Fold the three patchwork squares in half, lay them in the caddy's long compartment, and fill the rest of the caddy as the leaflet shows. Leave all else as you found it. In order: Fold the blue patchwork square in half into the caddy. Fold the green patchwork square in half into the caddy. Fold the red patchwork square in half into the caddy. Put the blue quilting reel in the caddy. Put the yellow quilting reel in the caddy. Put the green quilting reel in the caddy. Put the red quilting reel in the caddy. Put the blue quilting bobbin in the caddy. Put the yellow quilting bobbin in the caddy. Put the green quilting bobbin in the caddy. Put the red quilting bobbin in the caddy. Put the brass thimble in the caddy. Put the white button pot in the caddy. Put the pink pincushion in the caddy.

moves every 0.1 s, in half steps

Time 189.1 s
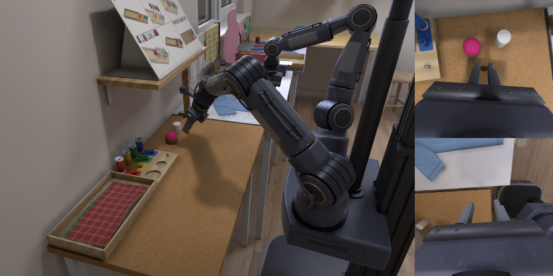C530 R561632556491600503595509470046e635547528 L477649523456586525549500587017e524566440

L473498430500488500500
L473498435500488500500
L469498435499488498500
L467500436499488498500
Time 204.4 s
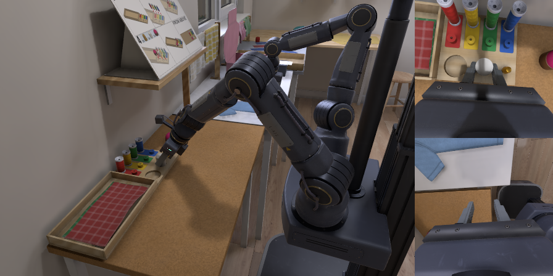C530 R561632556491600503595509470046e635547528 L456656478445582517530500595035e524558418

hold
hold
L501500497500500500509
hold
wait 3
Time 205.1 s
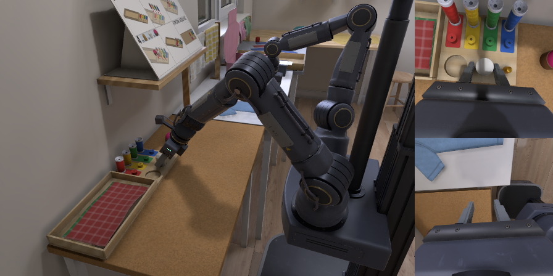C530 R561632556491600503595509470046e635547528 L456656478446582517530500595044e524558418

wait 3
L506488499
L513478495
L521468493
L526464490
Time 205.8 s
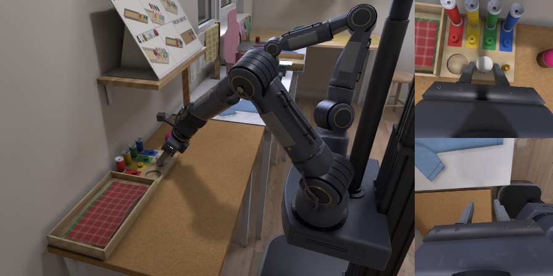C530 R561632556491600503595509470046e635547528 L458653477445582517530500595044e526556416

L529458495
L530460502500500500506
L525472521499504498500
L520486537498508496512
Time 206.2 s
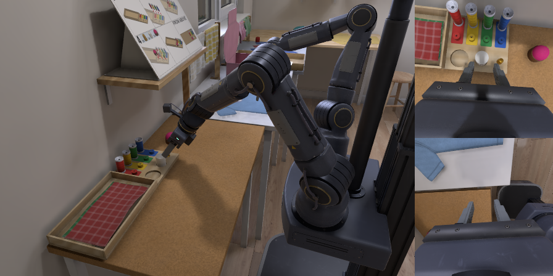C530 R561632556491600503595509470046e635546528 L463645477445582517530500595044e531553413

L517494552498510496500
L516500558498510496514
L513502561498510496500
L513502561498510496506
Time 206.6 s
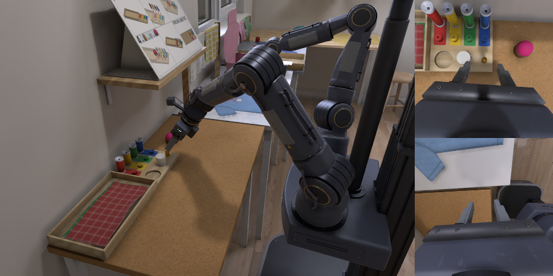C530 R561632556491600503595509470046e635547528 L467645490450584520538501593062e528555418

L515500560500510496500
L513500561500512496500
L512502560498512496500
L510502560498510496500
